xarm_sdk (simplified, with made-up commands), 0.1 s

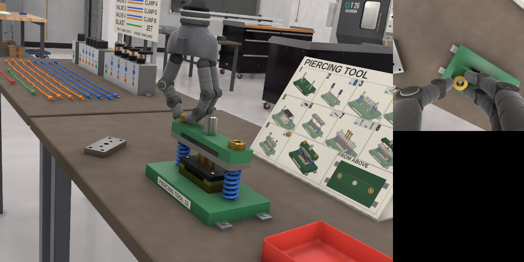R 786 -172 151, 0 0 -100, 59 -81 0, 18, tips 0 -21 176, 15 20 178, -15 20 177. Base. Camera 427 -1002 360, 41 87 -27, 91 -40 10
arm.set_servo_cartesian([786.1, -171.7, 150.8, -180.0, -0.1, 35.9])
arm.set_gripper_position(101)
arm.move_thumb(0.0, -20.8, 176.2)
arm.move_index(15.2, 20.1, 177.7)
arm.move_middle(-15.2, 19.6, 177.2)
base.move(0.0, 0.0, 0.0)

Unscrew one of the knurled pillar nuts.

arm.set_servo_cartesian([785.3, -171.9, 150.4, -179.9, -0.1, 47.9])
arm.set_gripper_position(122)
arm.move_thumb(0.0, -23.8, 176.1)
arm.move_index(15.2, 22.1, 177.7)
arm.move_middle(-15.2, 21.6, 177.2)
base.move(0.2, 0.2, 0.0)
